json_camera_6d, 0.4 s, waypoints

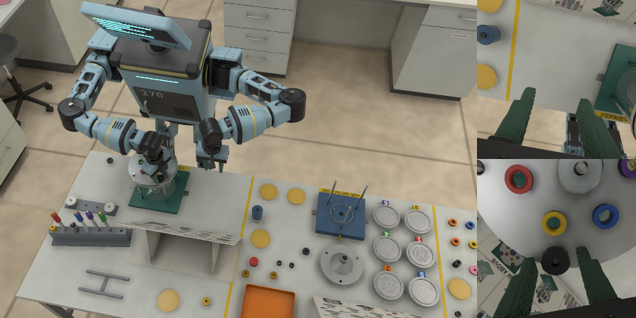R -309 69 1582, 0 59 81, 58 -66 48, 42. L -92 33 1491, 0 59 81, -98 -16 12, 45. Base. Camera 1539, 0 -59 -81
{"right": {"position": [-0.309, 0.069, 1.582], "rotation": [-0.815, -0.469, 0.341, 0.580, -0.660, 0.478], "gripper": 0.042}, "left": {"position": [-0.092, 0.033, 1.491], "rotation": [-0.202, 0.789, -0.580, -0.979, -0.164, 0.117], "gripper": 0.045}, "base": [0.000, 0.000, 0.000]}

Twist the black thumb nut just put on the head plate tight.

{"right": {"position": [-0.309, 0.070, 1.583], "rotation": [-0.840, -0.439, 0.320, 0.543, -0.680, 0.493], "gripper": 0.042}, "left": {"position": [-0.092, 0.032, 1.491], "rotation": [-0.202, 0.789, -0.581, -0.979, -0.164, 0.117], "gripper": 0.045}, "base": [0.000, 0.000, 0.000]}
